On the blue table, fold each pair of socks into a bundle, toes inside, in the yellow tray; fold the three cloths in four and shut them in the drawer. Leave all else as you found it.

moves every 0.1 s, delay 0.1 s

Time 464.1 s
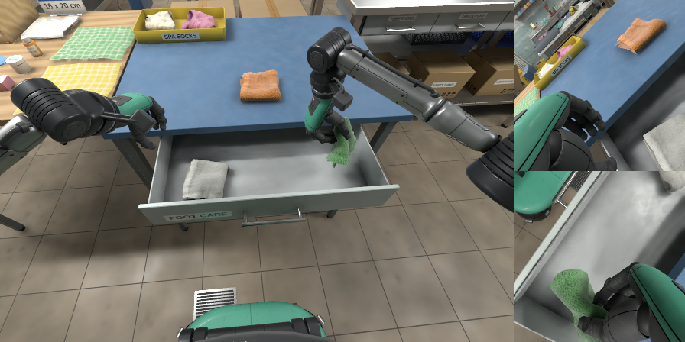C555 R552607351574567504433575496002t525532626i521552622m504546617r487596622l472597606e586560293 L444596339502599514485514402037t515479624i521428625m504427625r488427622l472425609e385569245 E495547

hold
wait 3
Rr500486500l498496502
Rr499484500l495490504
Rr499485500
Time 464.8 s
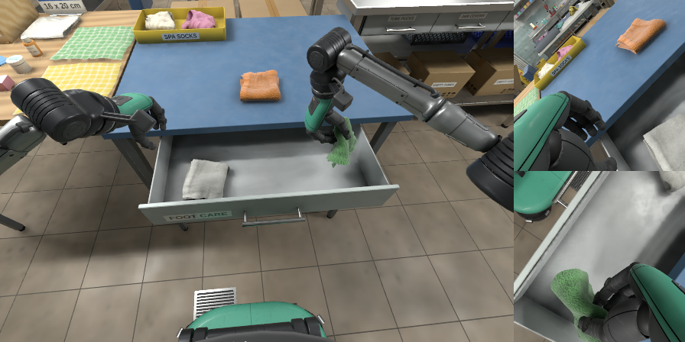C555 R552607351574567504433575496002t525532626i521552622m504546617r487582622l469590609e586560293 L444596339502599514485514402037t515479624i521428625m504427625r488427622l472425609e385569245 E495547

Rr500488500l498494502
Rr500489500
Rr501489500
Rr501492500l500499500
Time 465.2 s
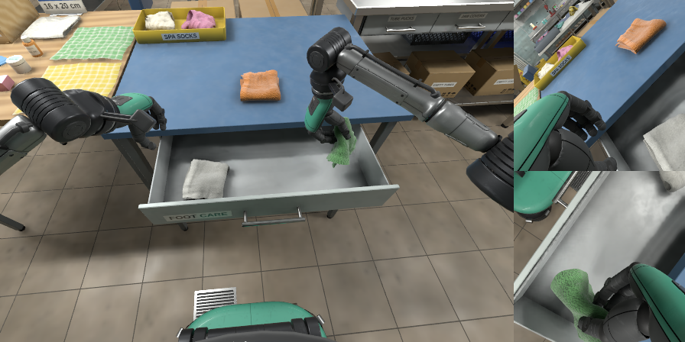C555 R552607351574567504433575496002t525532626i521552622m504546617r487568622l468586610e586560293 L444596339502599514485514402037t515479624i521428625m504427625r488427622l472425609e385569245 E495547

hold
Rl501498500
Rl501496500
Rl501495500
Rl501495500
R500501501l502494500
R502501501l502494500
